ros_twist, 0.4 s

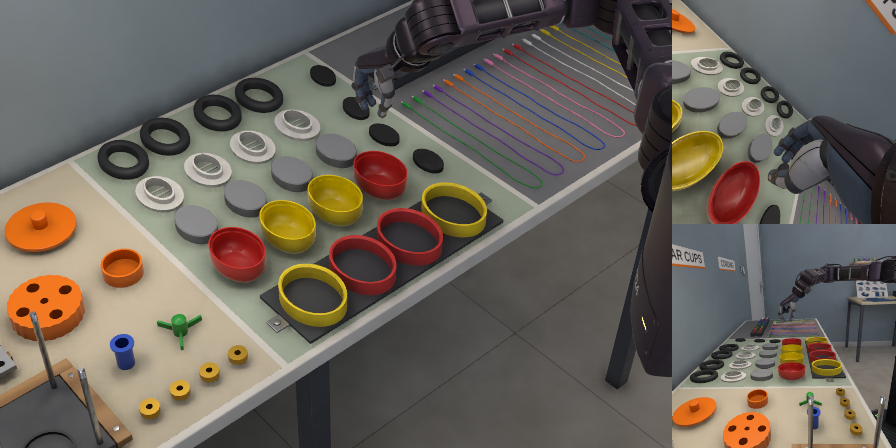R 434 -463 144, 0 0 -100, 71 -71 0, 17, tips 13 25 105, 20 54 105, 5 54 105, -8 34 56, -18 33 50. Base. Camera 372 806 1061, 7 -74 -67, -100 -9 -1

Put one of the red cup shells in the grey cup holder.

twist: {linear: {x: 0.002, y: 0.000, z: -0.072}, angular: {x: 0.00, y: 0.00, z: 0.00}}
gripper: {position: 0.017}
thumb: {thumb_x: 0.000, thumb_y: 0.000, thumb_z: 0.000}
index: {index_x: 0.000, index_y: 0.000, index_z: 0.000}
middle: {middle_x: 0.000, middle_y: 0.000, middle_z: 0.000}
ring: {ring_x: 0.000, ring_y: 0.000, ring_z: 0.000}
little: {little_x: 0.000, little_y: 0.000, little_z: 0.000}
cmd_vel: {linear: {x: 0.000, y: 0.000}, angular: {z: 0.000}}
